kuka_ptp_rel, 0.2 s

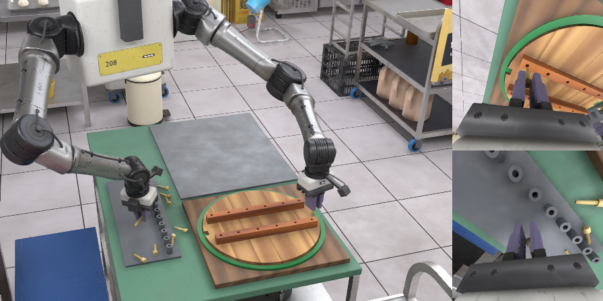R joints 70 30 -122 109 64 -50 -40, 332 -98 891, -13 16 -98, 77 63 0, 11. L joints 57 34 -67 61 65 -79 24, 623 315 960, 0 0 -100, 0 -100 0, 11. Torso joints 595. Base. Camera 1705 -666 1982, -73 46 -51, 52 85 1

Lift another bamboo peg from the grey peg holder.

R: PTP_REL {A1 -1.63, A2 -0.48, A3 -0.32, A4 -2.57, A5 -0.48, A6 1.31, A7 -1.17}
R: GRIP(0.0)
L: PTP_REL {A1 0.03, A2 -0.07, A3 0.00, A4 -0.08, A5 0.00, A6 0.01, A7 -0.02}
L: GRIP(0.1)
